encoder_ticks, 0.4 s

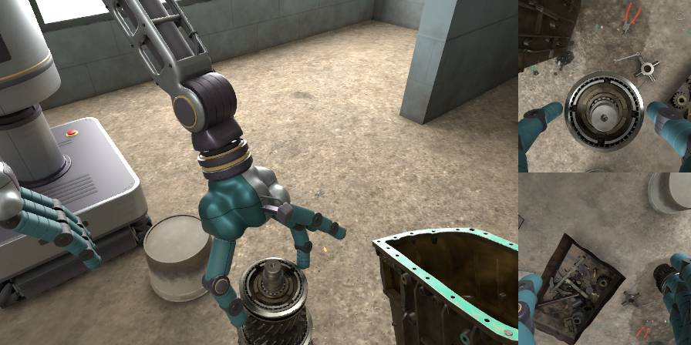R joints -9 78 -9 77 -23 29 -62, 736 -54 521, 0 0 -100, 0 100 0, 202, tips 0 -119 232, 37 116 235, 0 116 235, -37 116 235. L joints 5 95 -30 42 21 20 79, 962 316 446, 39 5 -92, 14 -99 0, 139, tips 0 85 232, 37 -164 207, 0 -82 235, -37 -164 207. Torso joints 20. Camera 1280 95 1004, -66 43 -61, 57 82 -4
1948,2935,1946,2929,1781,2379,1340,202,0,-119,232,37,116,235,0,116,235,-37,116,235,2108,3128,1702,2521,2290,2274,2949,139,0,85,232,37,-164,207,0,-82,235,-37,-164,207,20

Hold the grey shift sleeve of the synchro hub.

1948,2935,1946,2929,1781,2379,1340,202,0,-119,232,37,116,235,0,116,235,-37,116,235,2108,3128,1702,2521,2290,2274,2949,125,0,79,232,37,-164,206,0,-73,235,-37,-164,206,19
